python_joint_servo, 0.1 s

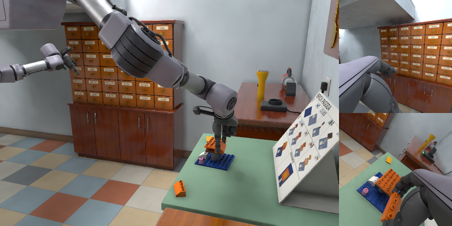R joints -21 54 89 74 -34 -31, 364 -540 109, 1 1 -100, 95 30 1, 58, tips 14 10 124, 24 83 125, 5 83 125, -12 42 57, -28 39 52. L joints -9 24 110 -22 -48 92, 511 436 294, 66 -9 -75, -46 -83 -31, 96, tips 15 12 123, 26 -105 124, 5 -106 125, -16 -106 122, -40 -102 103. Torso joints 650. Base. Camera -474 -919 496, 78 55 -29, 58 -82 -1
right.servo_j([-0.366, 0.940, 1.556, 1.297, -0.596, -0.543])
right.gripper.move(0.058)
right.move_thumb(0.014, 0.010, 0.124)
right.move_index(0.024, 0.083, 0.125)
right.move_middle(0.005, 0.083, 0.125)
right.move_ring(-0.012, 0.042, 0.057)
right.move_little(-0.028, 0.039, 0.052)
left.servo_j([-0.164, 0.414, 1.912, -0.387, -0.837, 1.598])
left.gripper.move(0.096)
left.move_thumb(0.015, 0.012, 0.123)
left.move_index(0.026, -0.105, 0.124)
left.move_middle(0.005, -0.106, 0.125)
left.move_ring(-0.016, -0.106, 0.122)
left.move_little(-0.040, -0.102, 0.103)
torso.move(0.650)
base.move(0.000, 0.000, 0.000)

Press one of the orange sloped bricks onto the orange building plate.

right.servo_j([-0.227, 0.828, 1.572, 1.063, -0.712, -0.380])
right.gripper.move(0.043)
right.move_thumb(0.018, 0.044, 0.117)
right.move_index(0.023, 0.066, 0.123)
right.move_middle(0.005, 0.065, 0.121)
right.move_ring(-0.012, 0.042, 0.056)
right.move_little(-0.027, 0.040, 0.051)
left.servo_j([-0.165, 0.416, 1.912, -0.384, -0.836, 1.598])
